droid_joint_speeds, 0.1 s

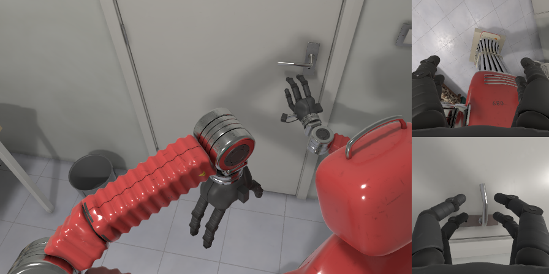R joints 15 41 -30 106 128 52 -95, 626 -378 1000, 94 -32 11, -8 10 99, 45, tips 18 -31 147, 18 30 146, -18 30 146, -18 -30 146. L joints 131 45 -77 130 -43 101 14, 248 156 1251, 0 0 -100, 20 -98 0, 126, tips 18 74 147, 18 -74 147, -18 -74 147, -18 74 147. Torso joints 464. Camera -46 340 1931, 55 -29 -78, -54 -84 -7

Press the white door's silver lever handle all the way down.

[0.31, -0.30, 0.05, 0.01, 0.41, 0.62, -0.54, 0.64, 0.000, 0.000, 0.000, 0.000, 0.000, 0.000, 0.000, 0.000, 0.000, 0.000, 0.000, 0.000, 0.00, 0.00, 0.00, 0.00, 0.00, 0.00, 0.00, 0.00, 0.000, 0.000, 0.000, 0.000, 0.000, 0.000, 0.000, 0.000, 0.000, 0.000, 0.000, 0.000, 0.000]
